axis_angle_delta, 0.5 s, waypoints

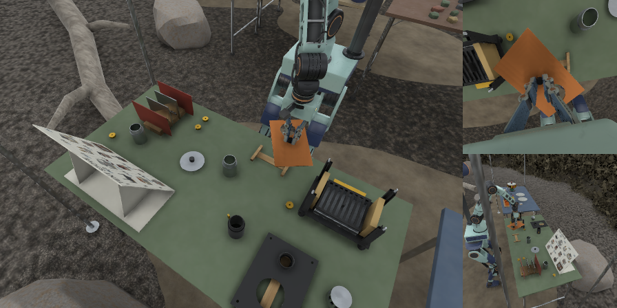R 432 99 202, -1 0 -100, 7 -100 0, 15. Base. Camera 1024 240 866, -50 -33 -80, -55 84 0

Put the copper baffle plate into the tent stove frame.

position: 1.5 6.9 3.0; rotation: 0.00 0.01 -1.00 42.6; gripper: 0.7
base: 0.0 0.0 0.0
